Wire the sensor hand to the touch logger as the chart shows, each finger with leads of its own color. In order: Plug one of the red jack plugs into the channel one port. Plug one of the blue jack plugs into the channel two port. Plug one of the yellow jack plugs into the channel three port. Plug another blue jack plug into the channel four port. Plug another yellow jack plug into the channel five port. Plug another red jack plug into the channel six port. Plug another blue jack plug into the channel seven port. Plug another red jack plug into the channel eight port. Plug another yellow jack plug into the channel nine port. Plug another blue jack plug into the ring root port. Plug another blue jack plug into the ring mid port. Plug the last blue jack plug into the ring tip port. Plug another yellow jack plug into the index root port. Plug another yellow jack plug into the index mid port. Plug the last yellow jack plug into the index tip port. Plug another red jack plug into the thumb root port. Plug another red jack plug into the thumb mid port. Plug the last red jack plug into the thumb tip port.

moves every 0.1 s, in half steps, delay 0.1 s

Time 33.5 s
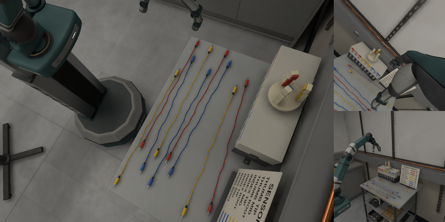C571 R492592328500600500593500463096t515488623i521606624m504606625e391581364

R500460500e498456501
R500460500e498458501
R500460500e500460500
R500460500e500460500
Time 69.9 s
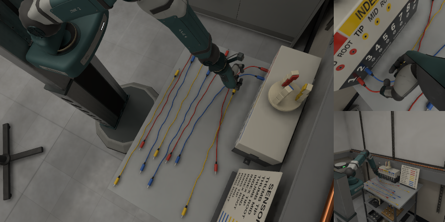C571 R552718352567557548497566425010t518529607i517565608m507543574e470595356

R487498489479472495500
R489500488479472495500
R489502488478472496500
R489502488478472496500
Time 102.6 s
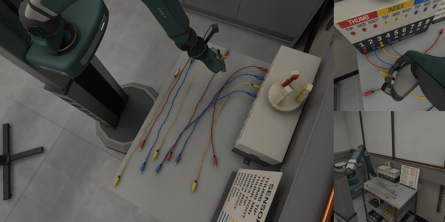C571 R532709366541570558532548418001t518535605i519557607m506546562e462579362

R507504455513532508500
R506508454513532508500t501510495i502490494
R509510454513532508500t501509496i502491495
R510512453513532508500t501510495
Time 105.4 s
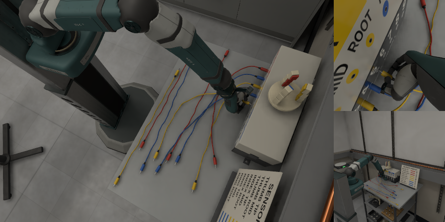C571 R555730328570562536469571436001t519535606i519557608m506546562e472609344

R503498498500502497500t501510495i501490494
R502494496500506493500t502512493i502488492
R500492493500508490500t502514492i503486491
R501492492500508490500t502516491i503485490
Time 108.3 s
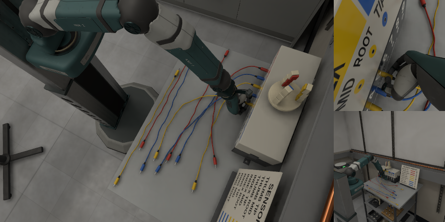C571 R557728325576557531470574439003t518535606i518560609m506546562e472608343

Rt499493501i499506499m500499505
Rt500496500m500499506
Ri500502499m500500506
R494498499m500500506
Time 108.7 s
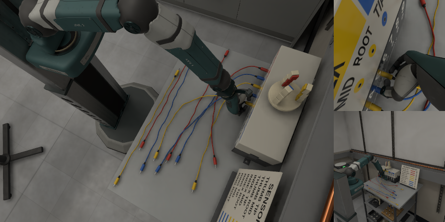C571 R557728325576557531470573439011t517529606i517565608m506545568e472608344

R482490499i500499500m500499505
R464478501m500499504
R443460514497498500500
R431448528496492498500
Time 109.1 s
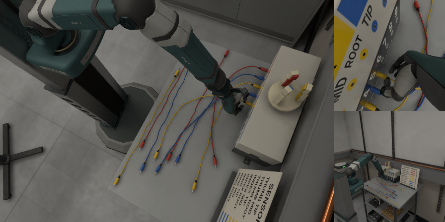C571 R551725326576557531470573439010t517529606i518565608m506544573e470604343

R440450543492480499500m500500501
R457460553487470499500
R476472555484466499500
R488480551485466496500
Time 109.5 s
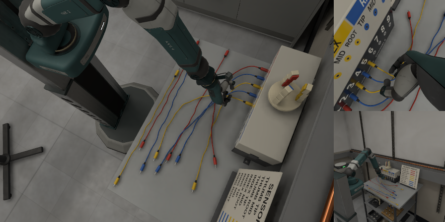C571 R539714336570559540485568428010t517529606i518565608m506544574e464587348

R494486549485466496500
R497492547483466497500
R498494546482466496500
R500496544482468496500
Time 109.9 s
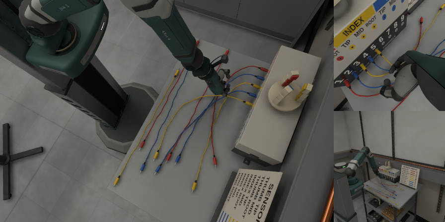C571 R537712346560563549506558419010t517529606i518564608m506544574e464585352

R500498544482468496500
R500500544482468496500
R502502543482468496500
R503502545482468496500
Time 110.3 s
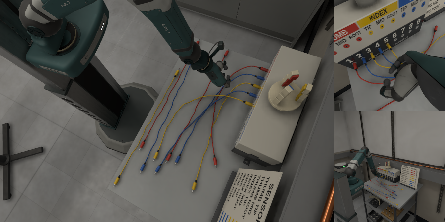C571 R537712354551567554526548416010t517529606i518564608m506544574e464585355

R503504545482468496500
R500506544482468496500
R502506543481468494500
R502508543481468494500
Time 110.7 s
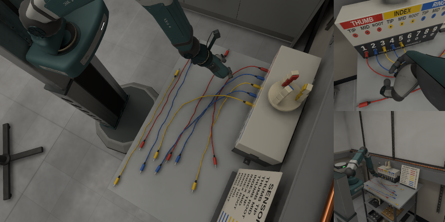C571 R537714364540573555547535419010t517529606i518564608m506544574e465586359

R502510543481470494500
R501512546483470493500
R501514546481470494500
R500516544481468494500
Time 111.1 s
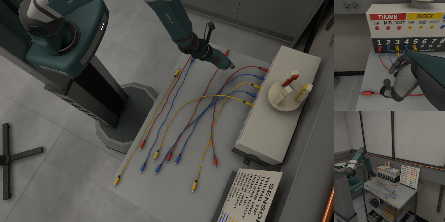C571 R537717374530580552569520430010t517529606i518564608m506544574e467589365

R500522544480470492500
R500528544481470491500
R502540543480470492500
R502552543481472491500
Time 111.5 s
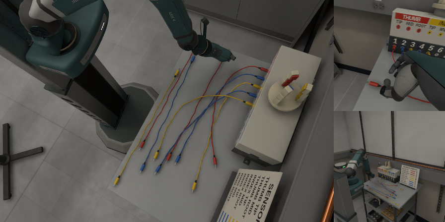C571 R537723383523586546584506446010t517529606i518565608m506544574e470595370

R500556530486480495500
R499550516493490497500
R499530506
hold
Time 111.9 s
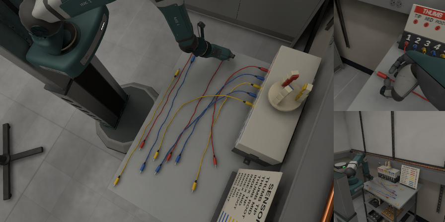C571 R536733387521588542589500455010t517529606i518564608m506544574e473604373

R498500501500500500500
hold
hold
hold
R517510507
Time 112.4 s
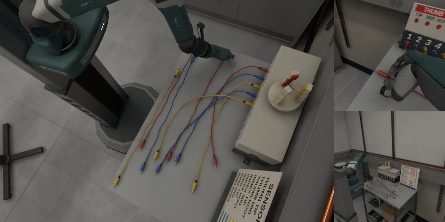C571 R536733387521588542589500455010t517529606i518564608m506544574e473604373

R532518514502498499500
R525524511
R510524503
R500518497
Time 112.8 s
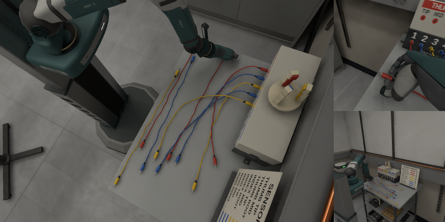C571 R541738389521588543590500456010t517529606i518564608m506544574e474609374

R499512498
R499508498500500500500
hold
Rt500505501i501496501
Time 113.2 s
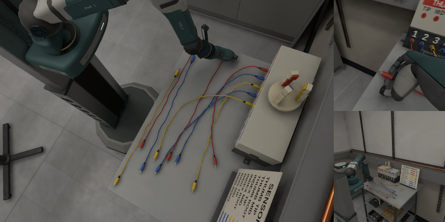C571 R541739389522588543590499456010t518529606i518564607m506544574e475611374

hold
Ri500495500
R498508501i500495500
Rt499502500i500495500
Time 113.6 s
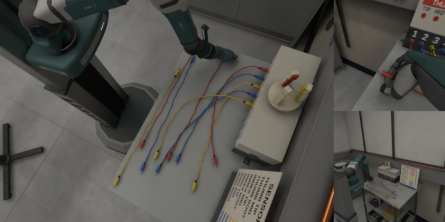C571 R541739389522588543590499455003t519534606i518559608m506544574e475611374

Rt499500499i500498499
Rt500508495i502491495m500500497
Rt501516490i503485490
Rt501518490i503484490m500500497
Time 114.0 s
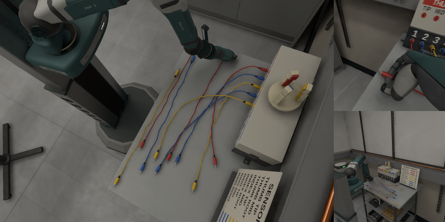C571 R541739389522588543590500455001t519535605i519557606m507544572e475611374

Rt501519490i503482490m500500497
Ri503482489m500500497
Rt502519489m500500497
Rm500500497
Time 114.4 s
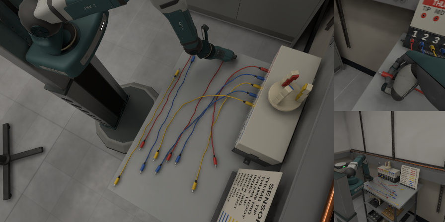C571 R541739389522588543590499455000t518535605i519557607m507544568e475611374

R498504501
R497490500m500500497
R499468496504504502500
R500434483508512504500t502517490i504484489m500500497
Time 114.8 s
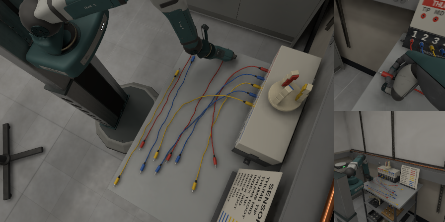C571 R541737389521588543589500455000t518535605i519557607m507544565e474610374

R496414471513520508500t501513493i502487492
R495420462517526510500t501508496i502491495m500501498
R497434458520530510500t501511494i502489493
R497446455520530510500t502513493i501487492m500501499
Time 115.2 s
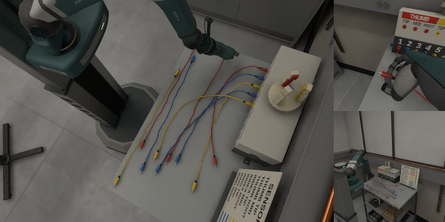C571 R540719381525583549579512440001t518535606i521557608m507545563e469592369

R494456455518530511500t502515491i501485490
R494464455518530511500t502511494i500489493
R496470454518532511500t502509495i502491495
R494476455517532510500t501508496i501492496
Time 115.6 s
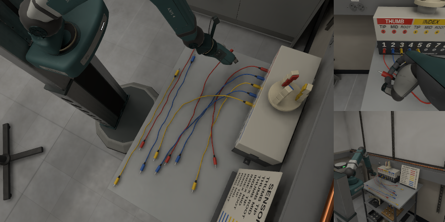C571 R540712373529579554564526428001t518535606i519556607m507545562e466586365

R493478453519532509500
R493482453517532510500
R493486453516532508500
R492492451516532508500
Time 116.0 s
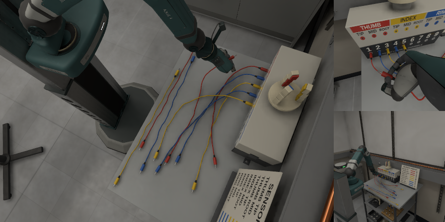C571 R539707364537574556543540419001t518535606i519556607m507545562e463581361

R492496451516532508500
R492500451516532508500
R492504451515534507500
R492508449515534507500
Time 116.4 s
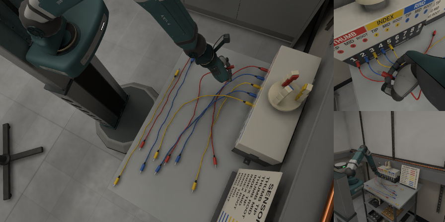C571 R537706354547570554519552417001t518535606i519556607m507545562e461580356

R492512449515534507500
R492518449515534507500
R494522448513534508500t502509496i502491495
R496526444513534508500t501511494i502489493m500500501
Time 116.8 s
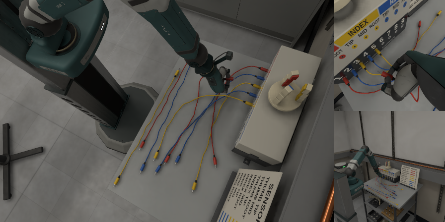C571 R537710341558566547492562422001t519535606i519556607m507545562e462582350

R500532443512534506500t501509496i502491495
R505540439512534506500t501511495i502489494
R514546438512534506500t502513493i503488492
R526554437511530505500t502515492i503486491
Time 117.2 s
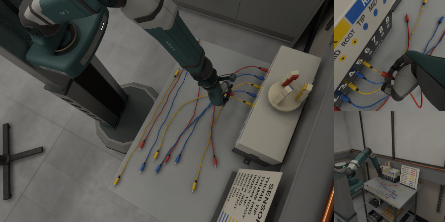C571 R539718329565565538470568433001t519535606i519556607m507545563e465591344

R535554443507522503500t502517490i503484489
R533542457504514502500t502519489i504483488
R526528474
R513512488t503520488i504481487
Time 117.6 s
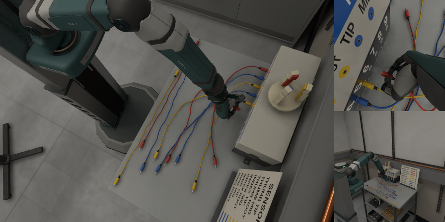C571 R546728320568566532462570440000t519535606i519556607m507545563e469603339

R504502495
Rt502516492i503484491m500500499
R499500498t501512494i502488493m500501498
R502502499499500498500t501509496i502491495
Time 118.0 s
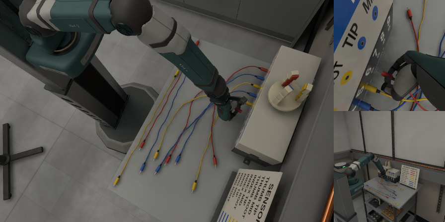C571 R546728319568565532462570439001t519535606i520556608m507545562e469604339

R507506500496494495500i500490494
R513510501493490493500m500499501
R512506499
R506502498499498498500
